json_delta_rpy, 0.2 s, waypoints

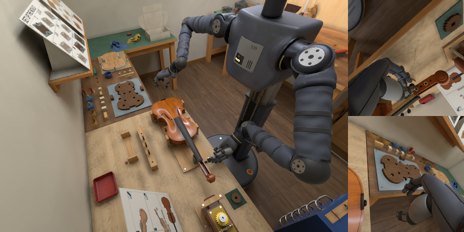R 388 -395 943, 13 -11 -99, 77 -62 17, 41, tips 15 19 125, 24 75 126, 7 75 125, -10 40 66, -22 39 60. L 370 187 877, 100 -3 0, 0 -3 100, 6, tips 15 -37 125, 24 -58 125, 6 -58 125, -10 -40 66, -21 -39 59. Base. Camera 679 466 1610, -27 -63 -73, -89 44 -6

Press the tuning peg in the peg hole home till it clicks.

{"right": {"position": {"x": 0.0, "y": 0.2, "z": 0.2}, "thumb": {"thumb_x": 0.0, "thumb_y": -0.3, "thumb_z": 0.0}, "index": {"index_x": 0.8, "index_y": -0.1, "index_z": 0.0}, "middle": {"middle_x": 0.0, "middle_y": -0.1, "middle_z": 0.0}, "ring": {"ring_x": -0.1, "ring_y": 0.1, "ring_z": -0.1}, "little": {"little_x": 0.2, "little_y": 0.0, "little_z": 0.1}}, "left": {"position": {"x": 1.1, "y": -0.3, "z": -0.1}, "rotation": {"roll": 0.5, "pitch": -0.1, "yaw": 0.0}, "grip": 0.00, "thumb": {"thumb_x": 0.0, "thumb_y": -6.0, "thumb_z": 0.0}, "index": {"index_x": 0.0, "index_y": 5.0, "index_z": 0.0}, "middle": {"middle_x": 0.0, "middle_y": 5.0, "middle_z": 0.0}, "ring": {"ring_x": 0.0, "ring_y": 0.1, "ring_z": 0.0}, "little": {"little_x": -0.3, "little_y": -0.7, "little_z": -0.7}}, "base": {"forward": 0.2, "left": 0.0, "turn_left": 0.0}}
